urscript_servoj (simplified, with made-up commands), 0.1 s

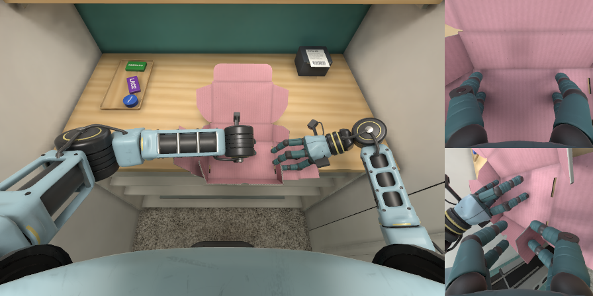R joints -4 29 3 108 -95 93 -76, 380 -171 72, -1 82 -58, 1 -57 -82, 35, tips 19 -25 131, 19 26 131, -19 24 131, -19 -25 131. L joints 59 11 -90 97 -149 85 -4, 452 -41 23, 47 -1 -88, -3 -100 0, 112, tips 19 66 131, 19 -65 131, -19 -66 131, -19 67 131. Torso joints 762. Base. Head 0 60. Camera 117 0 586, 51 0 -86, 0 -100 0
right: servoj([-0.0688, 0.5109, 0.0542, 1.8932, -1.6587, 1.6275, -1.3214])
right: rq_move(176)
right: set_thumb([0.019, -0.025, 0.131])
right: set_index([0.019, 0.026, 0.131])
right: set_middle([-0.019, 0.024, 0.131])
right: set_ring([-0.019, -0.025, 0.131])
left: servoj([1.0229, 0.1988, -1.5773, 1.6852, -2.6043, 1.4818, -0.0655])
left: rq_move(0)
left: set_thumb([0.019, 0.066, 0.131])
left: set_index([0.019, -0.065, 0.131])
left: set_middle([-0.019, -0.066, 0.131])
left: set_ring([-0.019, 0.067, 0.131])
set_torso([0.762])
set_base([0.000, 0.000, 0.0000])
set_head([-0.0014, 1.0400])

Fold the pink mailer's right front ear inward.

right: servoj([-0.1466, 0.5463, 0.1800, 1.8778, -1.6292, 1.6427, -1.3667])
right: rq_move(175)
right: set_middle([-0.019, 0.025, 0.131])
right: set_ring([-0.019, -0.026, 0.131])
left: servoj([1.0172, 0.1965, -1.5869, 1.6705, -2.6153, 1.4637, -0.0675])
left: set_thumb([0.019, 0.065, 0.132])
left: set_index([0.019, -0.066, 0.132])
left: set_middle([-0.019, -0.052, 0.135])
left: set_ring([-0.019, 0.060, 0.133])
set_base([0.000, 0.000, -0.0001])
